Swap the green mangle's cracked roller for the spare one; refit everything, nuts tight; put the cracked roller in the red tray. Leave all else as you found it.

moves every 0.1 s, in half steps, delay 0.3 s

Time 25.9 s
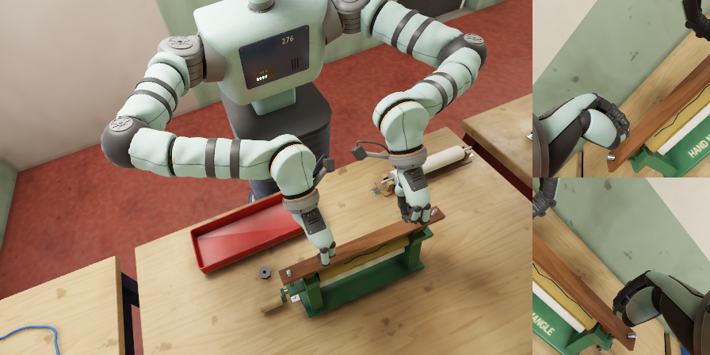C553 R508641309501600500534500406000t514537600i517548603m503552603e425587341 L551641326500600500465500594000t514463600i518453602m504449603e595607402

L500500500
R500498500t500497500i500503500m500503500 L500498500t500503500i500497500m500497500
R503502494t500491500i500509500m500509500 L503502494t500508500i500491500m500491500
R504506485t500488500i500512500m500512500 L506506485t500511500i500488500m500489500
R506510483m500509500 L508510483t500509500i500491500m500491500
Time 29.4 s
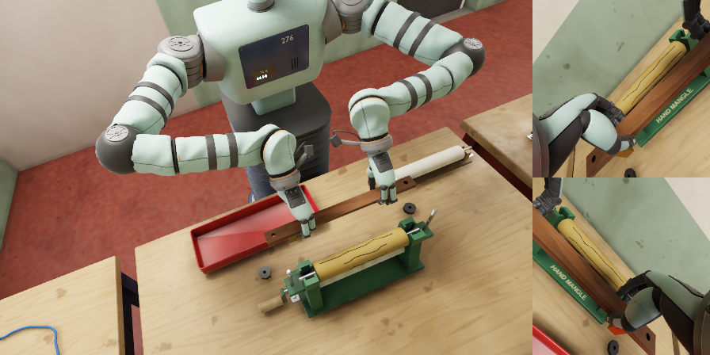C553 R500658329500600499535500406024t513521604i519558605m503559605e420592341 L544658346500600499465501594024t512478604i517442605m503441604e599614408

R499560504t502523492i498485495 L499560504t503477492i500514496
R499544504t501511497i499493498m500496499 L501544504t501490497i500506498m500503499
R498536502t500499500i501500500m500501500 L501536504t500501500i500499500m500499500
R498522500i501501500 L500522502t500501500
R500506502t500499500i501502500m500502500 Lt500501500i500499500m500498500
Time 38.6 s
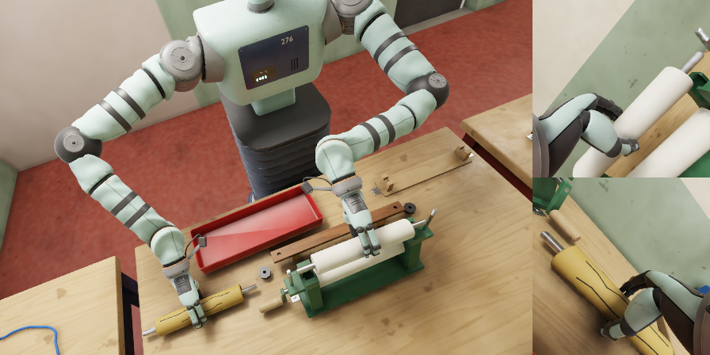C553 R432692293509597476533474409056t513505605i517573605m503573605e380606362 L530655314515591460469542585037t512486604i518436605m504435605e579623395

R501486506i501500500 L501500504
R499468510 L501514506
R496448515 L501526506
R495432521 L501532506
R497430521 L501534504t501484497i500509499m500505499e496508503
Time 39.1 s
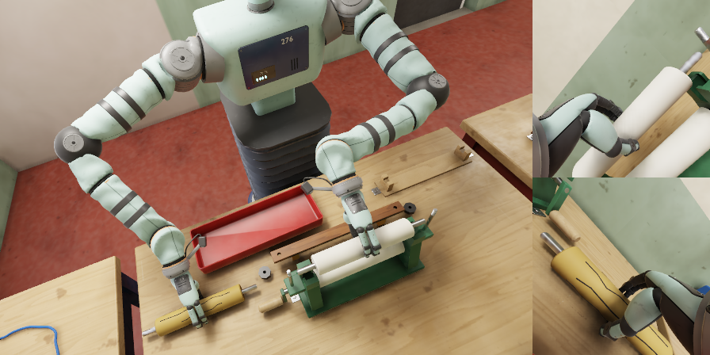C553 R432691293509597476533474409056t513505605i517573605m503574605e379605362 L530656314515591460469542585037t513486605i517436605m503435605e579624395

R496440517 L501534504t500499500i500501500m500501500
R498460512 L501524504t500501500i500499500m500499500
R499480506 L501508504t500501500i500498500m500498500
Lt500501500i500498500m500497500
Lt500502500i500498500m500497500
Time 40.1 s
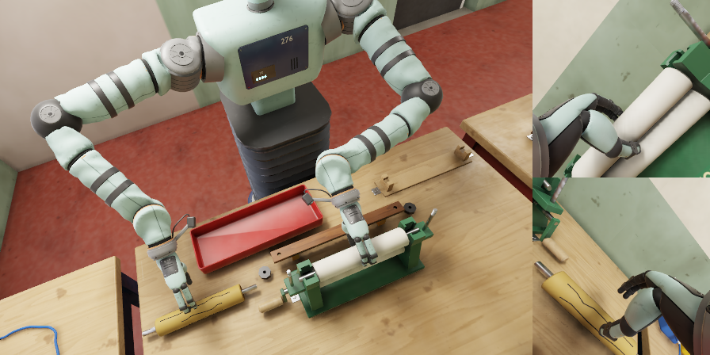C553 R430674297509597476533474409056t513505605i518573606m503574605e374592368 L530667315515591460469542585048t513491605i518431605m503430605e577628396

R560488528506500503500t500501500i500499500m500499500e521492475 L498468516t500499500e502498500
R582484535508500503500t500505500i500497500m500498500e531492465 L497452523e510488501
R595482541508500503500t500499500i499500500m501500500 L498444531500500502500i500501500m500501500e514484500
R597482543508500503500t500499500 L508456541508500503500t500498500i500502500
R597482543510500503500t500499500i500501500m500499500 L519476552517500506500t501490500i500506500m500504500
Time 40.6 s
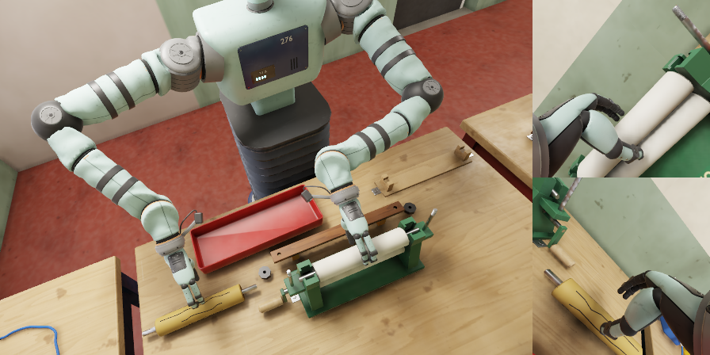C553 R436673301508597478534476409053t513507605i518572606m503573605e376591366 L530664316515591460469542585057t512496605i518426605m503426605e578628396

R597482543511500505500i501500500 L532496556523500509500t500501500i500499500m500501500
R599482543509500505500t500501500i500499500e566504450 L538512557527500508500t500493500i500505500m500504500
R599482543508500503500t500505500i500497500m500498500e578498451 L540520555527500508500t500502500i501500500m500501500
R597482543510500503500t500501500i500499500m500499500 L542522555530500510500i500501500m500501500
R597484543510500503500t500504500i500497500m500498500 L540526553530498510500t500502500
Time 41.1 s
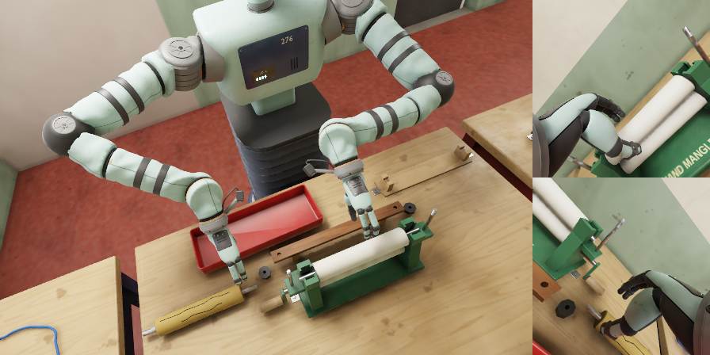C553 R462669312505599487534486407052t513507605i518572606m504572605e389592355 L533656328510595470468531589048t513490605i518429606m503429605e586626400

R595486543508500503500t500499500i500500499m500499500 L535532548530498510500
R588502540508500503500i500500499 L525542535519500505500
R580522535508500503500t500499500i500501500e588516478 L515552522
R550540523 L505546509
R518546510502500500500 L501534504
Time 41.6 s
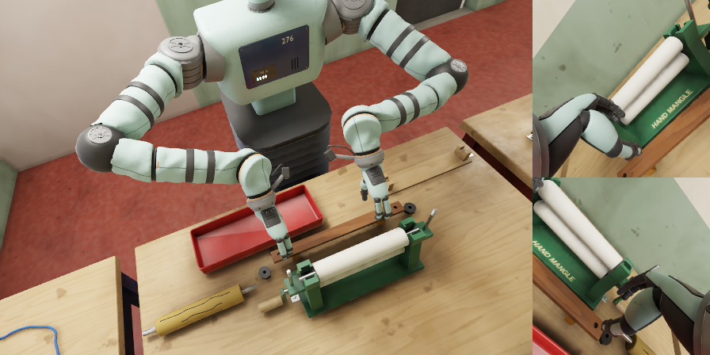C553 R489665324501600496534495406047t513510605i518569605m503570606e411593343 L543664343501600497466503594048t513491605i518430606m503430605e596626409

R501532504 L496518503
L496502501500500500500
hold
R498498502
hold
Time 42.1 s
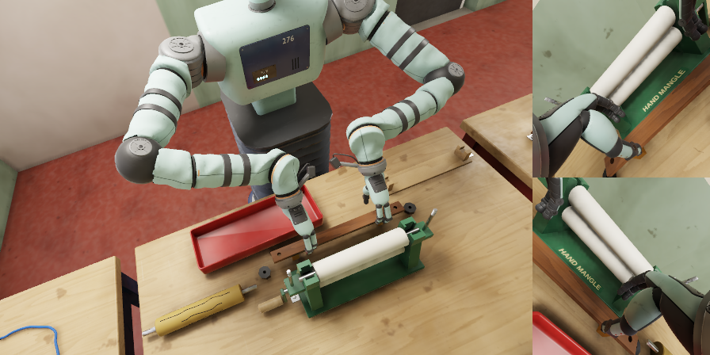C553 R500675330500600500534500406048t513509605i518570605m503570606e425599341 L545675346500600500466501594049t513491605i518430606m503430605e596631414

hold
R498498500
L496498501
R498498500 Le499494494
hold
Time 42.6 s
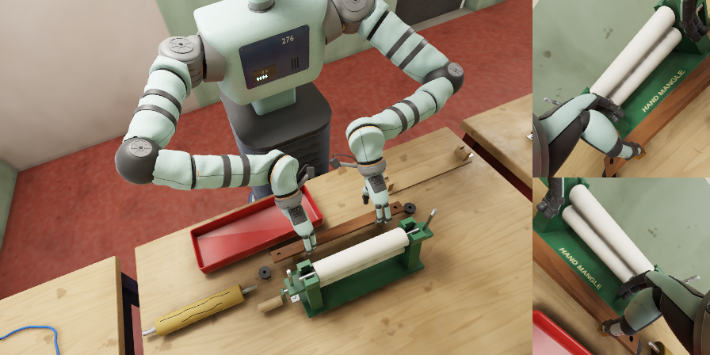C553 R500675330500600500534500406048t513509605i518570605m503570606e425600341 L545675346500600500466500594049t513491605i518430606m503430605e596631414

hold
hold
R499516504t500502500i500498500m500499500 L500516502t500501500
R499534504t500508499i500495500m500497499 L503534504t500495500i500504500m500502500
R501538504t500504500m500495500 L503540504t500500499i500502500
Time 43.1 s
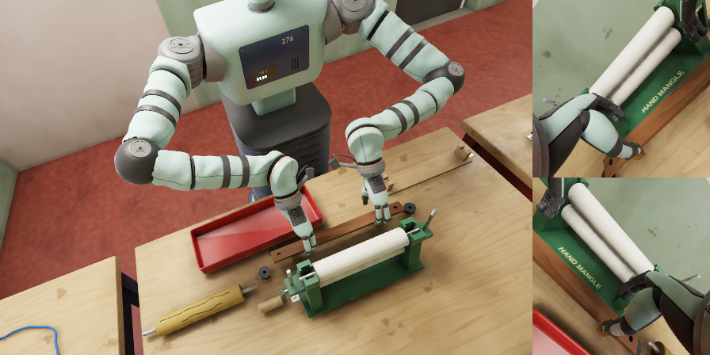C553 R500675329500600500534500406048t513509605i518570605m503570606e425600341 L544675345500600500466500594049t513491605i518430606m503430605e596631413

R501536504t500508500i500491500m500490500 L503536504t500495500i500507500m500508500
R500520502t500505500i500494500m500494500 L500520502t500491500i500511500m500512500
Rt501511498i500493499m500498499 Lt500489500i500511500m500511500
Rt500501500i500498500m500498500 L500498502t500491500i500506500m500505500
Rt500498500i500501500m500496500 Lt500499500m500501500
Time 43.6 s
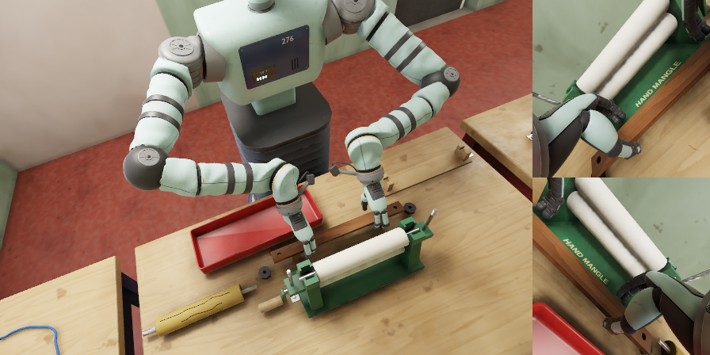C553 R500684330500600500534500406037t513515605i518564605m504564605e426606341 L545684346500600500466500594043t513489605i518433606m503433605e595635415

Lt500490498i500508498m500504499
R500492502t500504499i500497499m500499499 L500492502t501480494i500514495m500508497
R500484502t501516497i500490498m500497499 L498484502t502473490i499518493m501510496
R498466502t502525493i499484496m500493498 L498466502t502475491i499517494
R498446502t502525491i499484495m500491497 L498446502t503473491i499519494m500510497
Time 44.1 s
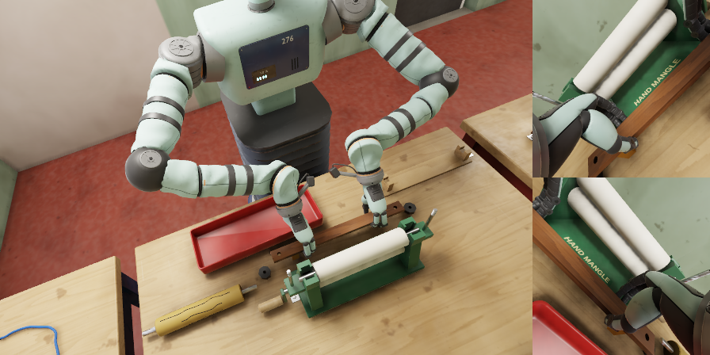C553 R500685330500600500534500406030t513518604i518561605m504559605e426607341 L545685346500600500466500594027t513482605i518443606m503442606e595635415

R499420504t502525491i499482494m500490496e494444499 L500418502
R500398502e492428501 L500398502t502474491
R500390502e493424505 L500388502t502478493i500515495m501508497
R500390500 L500388500t501483496i500511497m501506498
R503390490 L503390490t501487497i500509498m501505499
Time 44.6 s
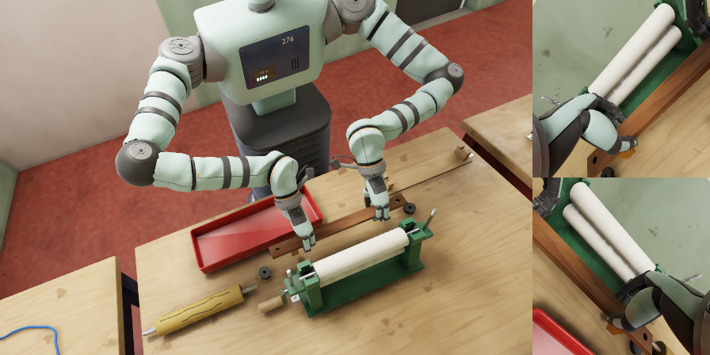C553 R500673330500600500534500406024t513522604i517558605m503559605e424599341 L545674346500600500466500594024t513481605i517444605m503443605e597630413

R507398475 L507398475t500490498i499507498m500504499
R517424445 L517424447t500492498i499506498m500503499
R527452419 L527452421t500493499i500505499
R530478411 L530478413t500491499i500506499
R527496419 L527496421500498500500t501485497i500509498m500505499
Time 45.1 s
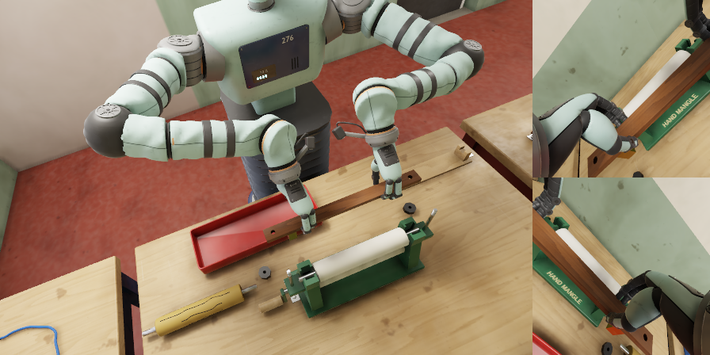C553 R501645327500600500534500406024t512521604i517558605m503558605e421580343 L546645343500600500466500594025t513482605i518444606m504443606e599613407

R515514449 L517514451t501479494i499512496m500506497
R505524481 L506526483t501483496i499511497m500506498
R500516500 L500518500t500486496i499509497m500505498
R499504504 Lt500487497
Lt500488497i500508498
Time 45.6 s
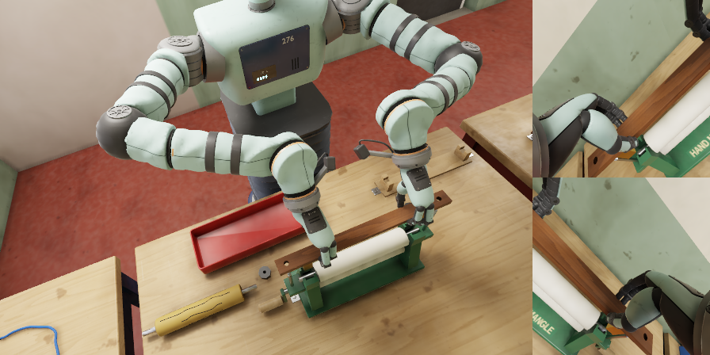C553 R508641307500600501534501406024t512521604i517558605m503559605e427582342 L553641323500600501465499594025t513481605i518444606m504443606e593611401

Lt501485496i500509497
Lt501481495i500512497m500506498
Lt501480494i499513496m500507497
R498500502 L500500502t502478493i499514495m500508497
R496506503 L498504502t502478494i499514496
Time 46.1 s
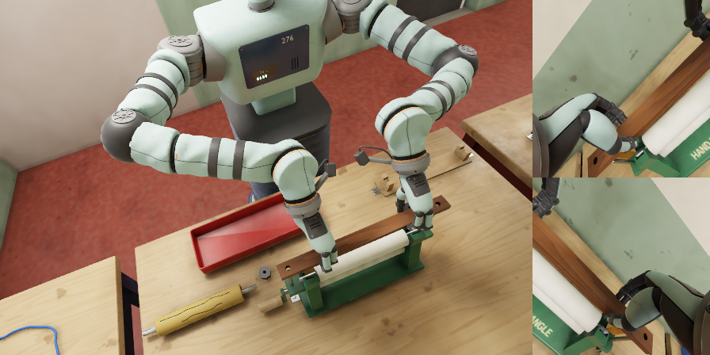C553 R508643306500600500534500406024t512521604i517558605m503559605e428584341 L553644322500600500465500594025t513482605i518444606m503443605e593613401

R496510503 L498510502500502500500t501479494
R498512502 L500514502
R498510502 L500510502t501481495i500512496m501506498
Lt501483496i500511497
Lt501485496i500510497m500505498
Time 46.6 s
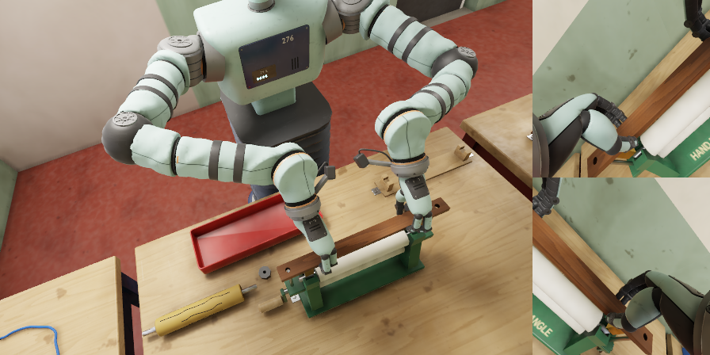C553 R508645306500600500534500406024t512521604i517558605m503559605e427585341 L553646322500600500466500594024t513481605i517444606m503444605e592614401

Lt500486497i499509498
Lt500487497i499508498m500504499
Lt500484496i499510497m500505498
R500498502 L500498502i500510497
R500508502 L500508502
R498520502t502519494i500487496m500493498 L501520504t500487497i500508498m500504499
R498524502t501507498i500495499m500498499 L499524504t500496499i500503499m500501499
